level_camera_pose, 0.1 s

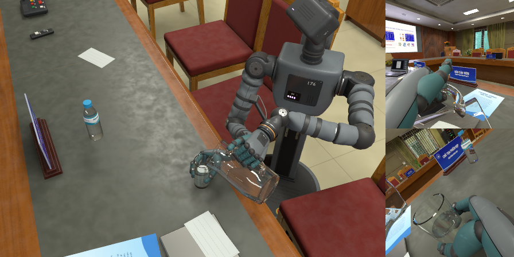R 12 1046 790, -50 35 -79, -84 1 54, 35, tips 15 15 124, 26 64 125, 11 66 126, -10 43 56, -22 42 51. L 98 865 706, -75 60 -28, 11 53 84, 0, tips 56 -99 78, 22 -39 59, 5 -42 53, -12 -43 55, -29 -45 61. Camera 1101, -1 72 70, 100 1 0
R503762448450535421416501554035t500500500i500500500m500500500r500500500l500500500 L525716426425560472511553584000t500500500i500500500m500500500r500500500l500500500

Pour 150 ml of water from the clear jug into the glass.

R502757448449534421416500554021t504543486i494477491m494477490r500499501 L529714425420555476507548587000i501499500m500497500r500498498l500499500
